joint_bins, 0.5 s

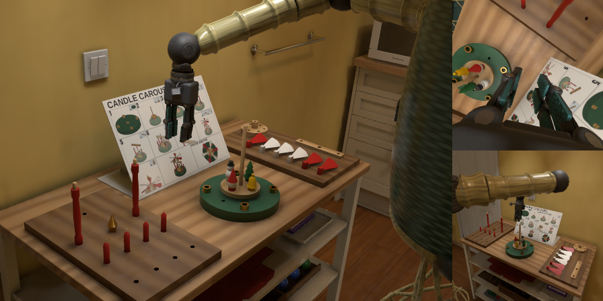R joints 94 48 67 96 95 67 136, 775 -252 208, -1 9 -100, 100 1 0, 33. Torso joints 838. Base. Camera 143 893 752, 36 -84 -41, -91 -41 6

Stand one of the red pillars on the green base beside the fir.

133 87 128 117 129 135 144 75 128 128 128 128
